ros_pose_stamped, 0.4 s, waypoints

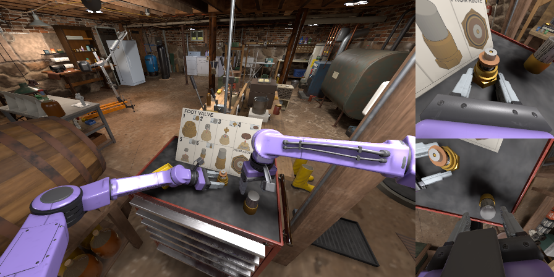R 457 -146 124, 1 0 -100, 17 -99 0, 70. L 569 -30 20, 26 -87 -41, -96 -29 0, 51. Base. Camera 138 4 566, 82 4 -57, 5 -100 0
right_pose: {position: {x: 0.4570, y: -0.1459, z: 0.1241}, orientation: {x: -0.996, y: -0.085, z: -0.006, w: 0.001}}
right_gripper: {position: 0.0696}
left_pose: {position: {x: 0.5692, y: -0.0298, z: 0.0201}, orientation: {x: 0.673, y: -0.502, z: 0.437, w: 0.324}}
left_gripper: {position: 0.0513}
base: {forward: 0.0000, left: 0.0000, turn_left: 0.000}

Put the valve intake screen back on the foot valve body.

right_pose: {position: {x: 0.4457, y: -0.1548, z: 0.1155}, orientation: {x: -0.986, y: -0.165, z: -0.002, w: -0.002}}
left_pose: {position: {x: 0.5696, y: -0.0298, z: 0.0200}, orientation: {x: 0.673, y: -0.501, z: 0.437, w: 0.324}}
left_gripper: {position: 0.0413}
base: {forward: 0.0001, left: 0.0000, turn_left: 0.000}
